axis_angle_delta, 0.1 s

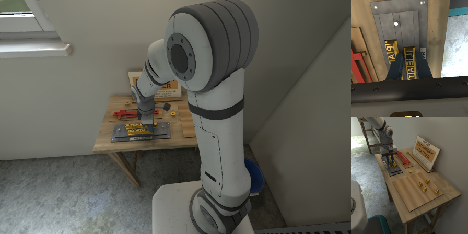R 426 215 858, 1 0 -100, -100 4 -1, 24. Camera 0 141 1419, 64 -7 -76, -11 -99 0

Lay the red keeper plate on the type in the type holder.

position: 0.1 0.0 0.5
